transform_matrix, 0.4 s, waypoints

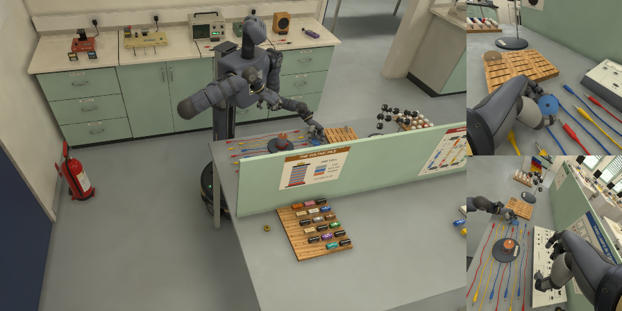R 358 -210 349, -6 9 -99, 84 54 0, 40, tips 15 9 116, 15 85 117, 7 43 74, -10 40 66, -22 39 60. L 513 124 13, 39 -58 -71, -84 -54 -2, 28, tips 17 -15 124, 15 -73 125, 6 -44 70, -10 -40 62, -21 -39 55. Base. Camera 1008 -1283 1238, -45 56 -70, 76 65 3
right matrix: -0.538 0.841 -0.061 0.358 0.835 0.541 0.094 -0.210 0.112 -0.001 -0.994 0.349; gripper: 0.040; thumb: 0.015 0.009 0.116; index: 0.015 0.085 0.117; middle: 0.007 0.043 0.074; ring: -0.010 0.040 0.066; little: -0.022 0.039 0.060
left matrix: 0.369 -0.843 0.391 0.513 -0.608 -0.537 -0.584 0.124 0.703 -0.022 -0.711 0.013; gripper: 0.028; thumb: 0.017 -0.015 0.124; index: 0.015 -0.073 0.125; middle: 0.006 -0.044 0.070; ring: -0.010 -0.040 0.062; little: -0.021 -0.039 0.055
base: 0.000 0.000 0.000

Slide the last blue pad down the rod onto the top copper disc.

right matrix: -0.538 0.841 -0.061 0.358 0.836 0.541 0.094 -0.210 0.112 -0.001 -0.994 0.349; index: 0.015 0.086 0.117; middle: 0.007 0.043 0.075; little: -0.021 0.039 0.059
left matrix: 0.369 -0.843 0.391 0.513 -0.609 -0.537 -0.583 0.124 0.702 -0.023 -0.712 0.020; gripper: 0.008; thumb: 0.015 -0.023 0.123; index: 0.015 -0.066 0.124; middle: 0.006 -0.044 0.065; ring: -0.010 -0.041 0.058; little: -0.021 -0.040 0.053
